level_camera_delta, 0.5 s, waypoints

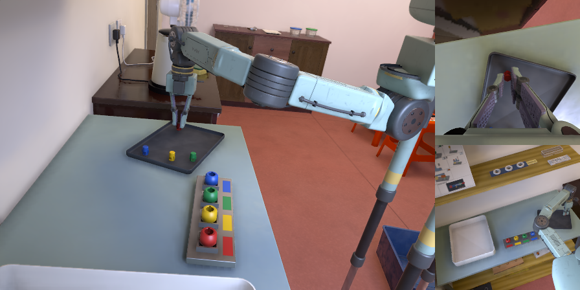R -76 401 974, 0 100 0, 99 0 -10, 13. Camera 440, 5 44 90, 99 -11 0

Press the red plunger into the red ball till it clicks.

R507449461500482500488
